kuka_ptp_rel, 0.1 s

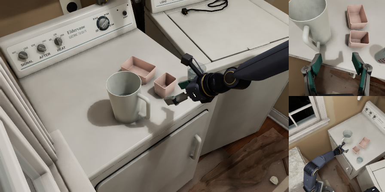R joints 34 19 12 123 -138 10 -40, 560 -213 1054, 63 -35 -69, -48 -88 0, 73. Camera 568 303 1618, 12 -65 -75, -99 -15 -3

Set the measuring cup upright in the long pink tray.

PTP_REL {A1 5.70, A2 0.01, A3 3.04, A4 0.76, A5 -4.02, A6 -0.02, A7 1.59}
GRIP(95.6)
